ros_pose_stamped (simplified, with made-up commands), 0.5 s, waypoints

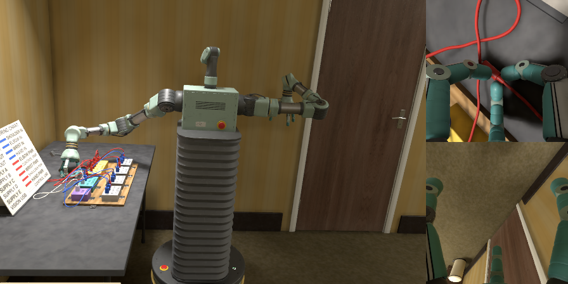R 231 -474 307, 0 0 -100, 100 0 0, 142, tips 0 -82 147, 71 41 147, -71 41 147. L -41 707 6, -52 -1 -85, 41 87 -26, 14, tips 0 15 133, 14 -8 133, -13 -7 133. Base. Camera -1734 146 719, 96 -10 -27, -8 -99 7
right_pose: {position: {x: 0.2315, y: -0.4744, z: 0.3072}, orientation: {x: -0.707, y: -0.707, z: 0.001, w: 0.001}}
right_gripper: {position: 0.1421}
right_thumb: {thumb_x: 0.0000, thumb_y: -0.0818, thumb_z: 0.1467}
right_index: {index_x: 0.0707, index_y: 0.0408, index_z: 0.1467}
right_middle: {middle_x: -0.0707, middle_y: 0.0408, middle_z: 0.1467}
left_pose: {position: {x: -0.0407, y: 0.7073, z: 0.0063}, orientation: {x: -0.242, y: -0.932, z: 0.071, w: 0.260}}
left_gripper: {position: 0.0145}
left_thumb: {thumb_x: 0.0000, thumb_y: 0.0145, thumb_z: 0.1327}
left_index: {index_x: 0.0144, index_y: -0.0080, index_z: 0.1327}
left_middle: {middle_x: -0.0127, middle_y: -0.0074, middle_z: 0.1327}
base: {forward: 0.0000, left: 0.0000, turn_left: 0.000}

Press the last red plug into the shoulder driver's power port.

right_pose: {position: {x: 0.2319, y: -0.4739, z: 0.3075}, orientation: {x: -0.701, y: -0.713, z: 0.001, w: 0.001}}
left_pose: {position: {x: -0.0402, y: 0.7066, z: 0.0040}, orientation: {x: -0.248, y: -0.931, z: 0.071, w: 0.257}}
left_gripper: {position: 0.0068}
left_thumb: {thumb_x: 0.0000, thumb_y: 0.0099, thumb_z: 0.1321}
left_index: {index_x: 0.0134, index_y: -0.0076, index_z: 0.1321}
left_middle: {middle_x: -0.0074, middle_y: -0.0039, middle_z: 0.1313}
base: {forward: 0.0007, left: 0.0004, turn_left: 0.000}
